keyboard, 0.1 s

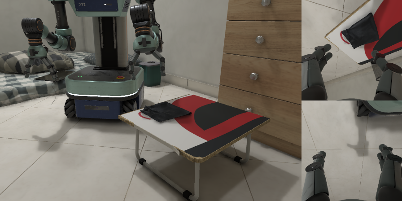R -543 262 1091, 0 100 0, 99 0 -11, 126, tips 0 -75 146, 12 74 147, -12 74 147. L -10 200 861, 13 94 -31, 99 -12 6, 99, tips 0 59 146, 12 -58 147, -12 -58 147. Camera 559, 0 34 94, 100 0 0

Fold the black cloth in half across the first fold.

L> a3 r9 w1 k1 q1 l1
